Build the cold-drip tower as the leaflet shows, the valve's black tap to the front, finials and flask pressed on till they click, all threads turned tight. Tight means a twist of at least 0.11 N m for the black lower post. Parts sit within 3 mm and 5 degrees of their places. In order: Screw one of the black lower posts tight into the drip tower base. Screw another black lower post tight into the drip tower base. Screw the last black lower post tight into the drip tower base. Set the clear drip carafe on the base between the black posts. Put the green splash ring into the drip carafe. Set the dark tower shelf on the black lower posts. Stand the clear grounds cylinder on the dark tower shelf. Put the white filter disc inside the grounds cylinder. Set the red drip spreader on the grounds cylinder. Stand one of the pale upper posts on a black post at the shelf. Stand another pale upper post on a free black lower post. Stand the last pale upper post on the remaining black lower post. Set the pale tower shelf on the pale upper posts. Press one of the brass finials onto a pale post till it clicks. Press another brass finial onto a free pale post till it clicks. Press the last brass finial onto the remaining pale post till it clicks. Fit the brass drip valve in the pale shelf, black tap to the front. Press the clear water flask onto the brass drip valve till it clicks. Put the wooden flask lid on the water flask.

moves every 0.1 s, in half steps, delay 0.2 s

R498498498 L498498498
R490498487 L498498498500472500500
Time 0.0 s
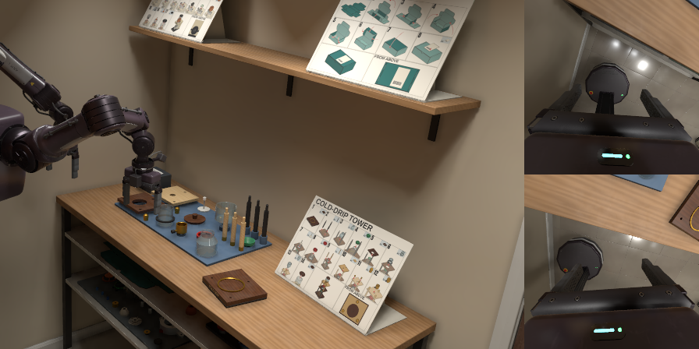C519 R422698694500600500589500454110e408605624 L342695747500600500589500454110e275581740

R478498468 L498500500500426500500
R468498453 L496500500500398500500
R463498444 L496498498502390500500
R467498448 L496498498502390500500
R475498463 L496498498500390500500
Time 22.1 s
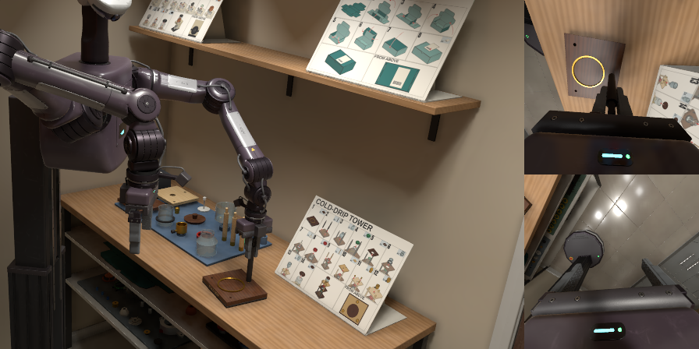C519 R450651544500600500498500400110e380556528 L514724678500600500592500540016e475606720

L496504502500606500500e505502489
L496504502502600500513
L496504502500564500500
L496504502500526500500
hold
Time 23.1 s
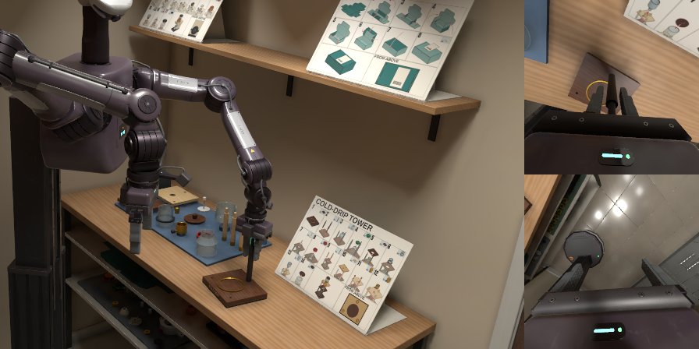C519 R450651544500600500498500400110e380556528 L513725678500600500584500445029e476604718

hold
L498500502500456500500
L498500502500412500500
L496500502500398500500
L496498502500396500500
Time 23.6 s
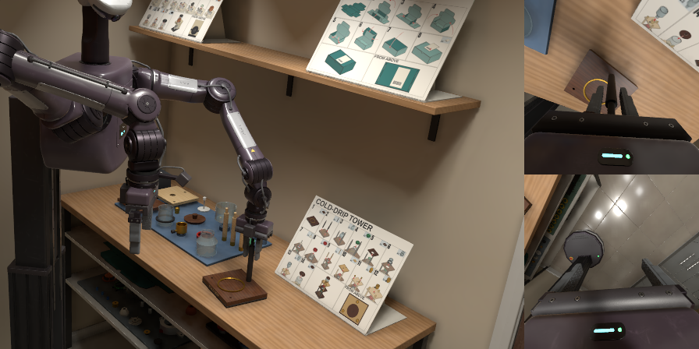C519 R450651543500600500498500400110e380556528 L514725678500600500597500475029e475607720

L498498502500396500500
L498498502500396500500
L498500502500396500500
L498500502502396500500
L498500502502396498500
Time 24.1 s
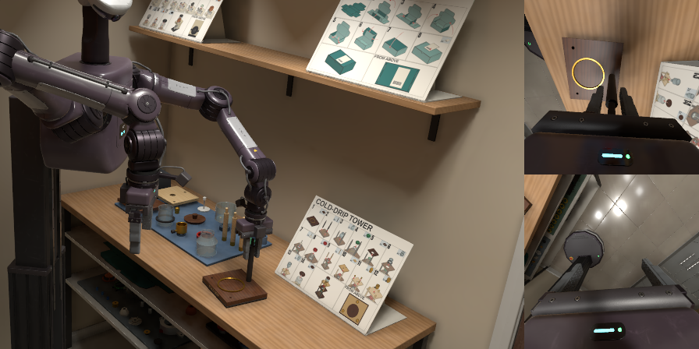C519 R450651544500600500498500400110e380556528 L513725678499600500574501567029e472615724

L498498502500396498500
L496498502498394500500
L496498502500394500500
L498500500500396500500
L500500500500396500500
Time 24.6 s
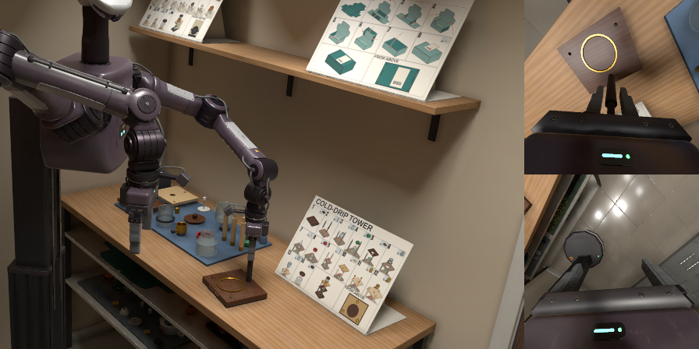C519 R450651544500600500498500400110e380556528 L513725678500600500483500599029e469622727

L498500502500396500500
L498498502500396498500
L498498502500396498500
L496498502500396500500
L496500502500394500500e495516493
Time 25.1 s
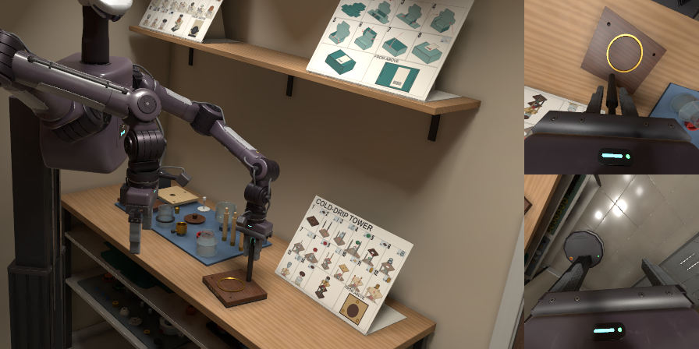C519 R450651544500600500498500400110e380556528 L514725678500600500408500540029e465629728

L498500502500396500500
L500498502500396500500
L498498502500396500500
L496498500500396500500
L496500500500394500500
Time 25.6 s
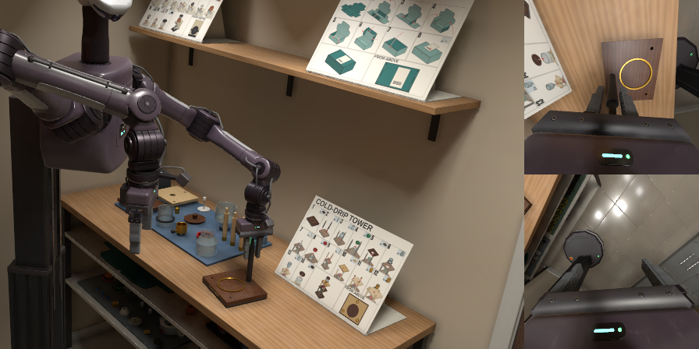C519 R450651544500600500498500400110e380556528 L514725678500600500412500453029e463633727

L498500502500394500500
L498498502500396498500
L498498502500396498500
L498500502500402500471
L498500502500438500500
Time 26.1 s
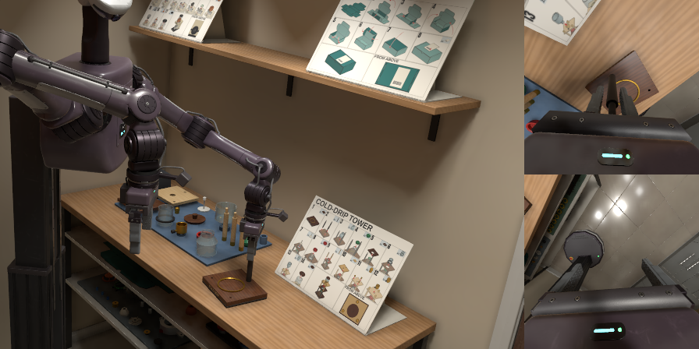C519 R450651544500600500498500400110e380556528 L513725678500600500492500400029e460639726

L496498500500476500500
L498498500
hold
hold
hold
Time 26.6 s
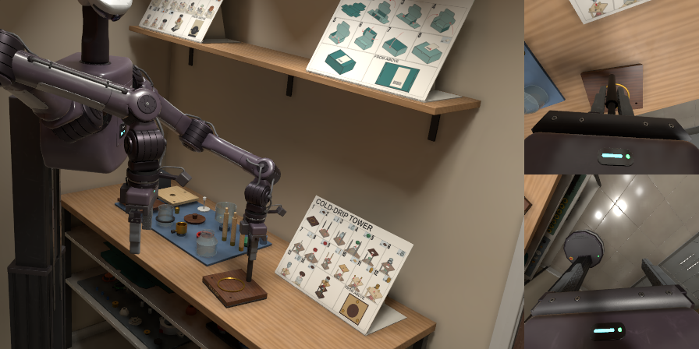C519 R450651544500600500498500400110e380556528 L513725678499600501530501405017e459641724

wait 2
L498498502500544500500e509486505
L498498502500588500500
L498498502500602500500
L496498502500604500500
L496498502500604500500
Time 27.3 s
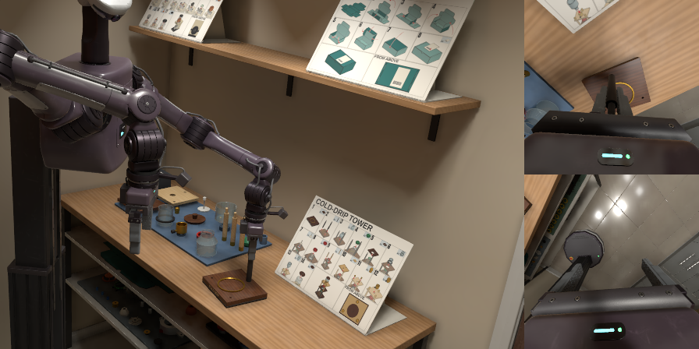C519 R450651544500600500498500400110e380556528 L513725677500600500488500401016e461638726

L498498504500604500500
L498500504500606500500
L498500504500606500500
L498500504500604500500e516474498
L498500504502604500500
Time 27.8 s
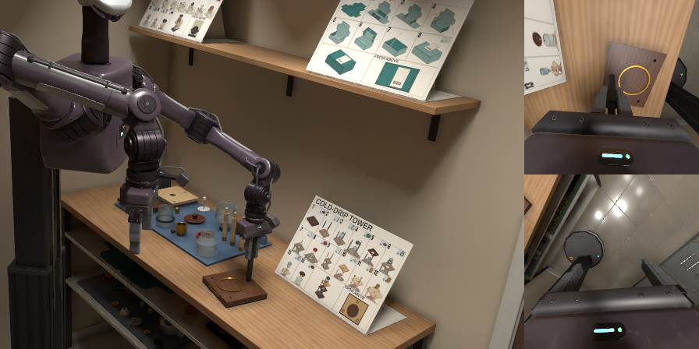C519 R449651543500600500498500400110e380556528 L513725677500600500410500457016e463634727

L498500504502604500500
L498500504500604500500
L498500504500604500500
L498500504502606500500
L498500504502606500500
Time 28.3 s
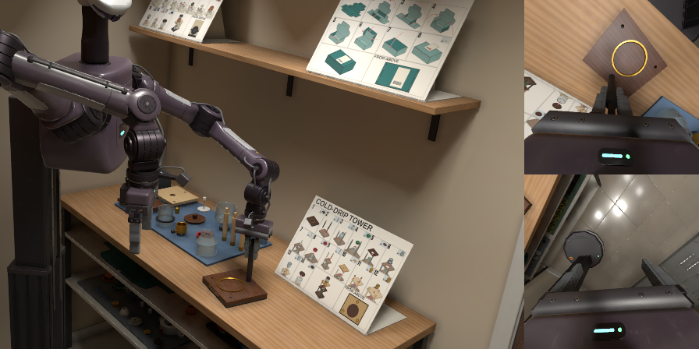C519 R450651544500600500498500400110e380556528 L513725677500600500414500552016e466627727

L498500504500604500500
L498500504502604500500
L498500504502604500500e516474486
L498500502500604500500
L498500502500606500500
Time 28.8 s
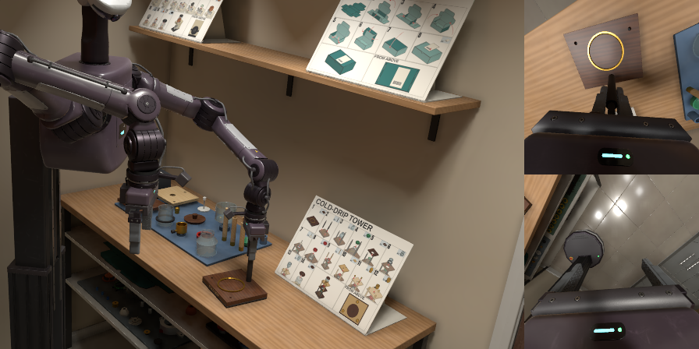C519 R450651544500600500498500400110e380556528 L513725678500600500488500599016e469623727

L498500502500606500500
L498500502500604500500
L498500502500604500500
L498500500500604500500
L498500500500604500500e513470478
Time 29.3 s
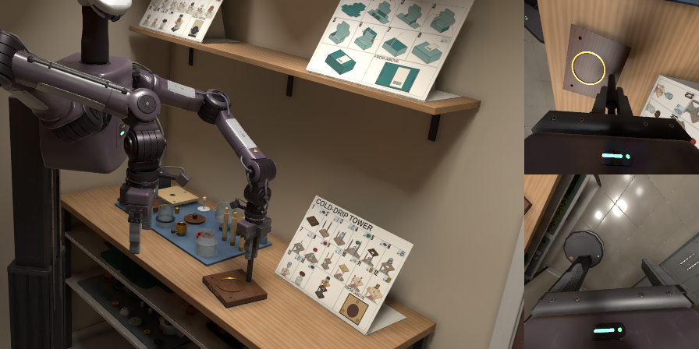C519 R450651544500600500498500400110e380556528 L513725678500600500582500557016e472614724

L498500500500606500500
L498500500500606500500
L496500500500598500513
L496500500500562500500
L496500502500524500500
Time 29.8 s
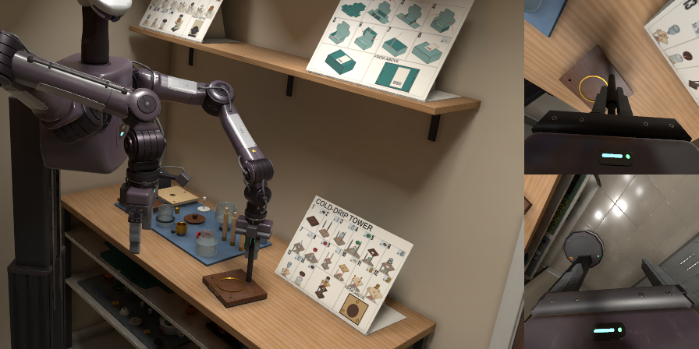C519 R450651544500600500498500400110e380556528 L514725678500600500592500462016e475606719

hold
hold
hold
hold
hold
